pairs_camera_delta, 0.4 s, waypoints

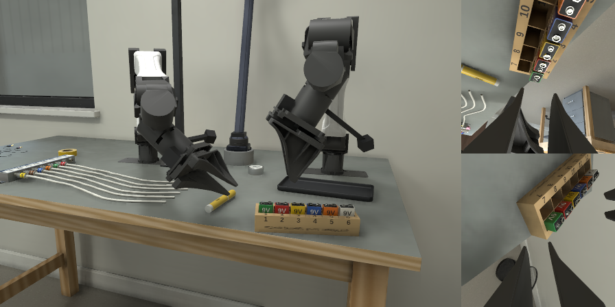R -4 64 682, 71 68 -16, 62 -72 -32, 22. L 116 37 644, -52 84 19, -2 21 -98, 30. Camera 1074, 0 -98 -21

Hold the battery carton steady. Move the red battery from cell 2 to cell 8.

R: position x=+8 y=+4 z=-4 rotation rx=-1.8 ry=-0.9 rz=+0.0 | L: position x=-5 y=+4 z=-2 rotation rx=-2.3 ry=+3.7 rz=+0.8 grip=+1
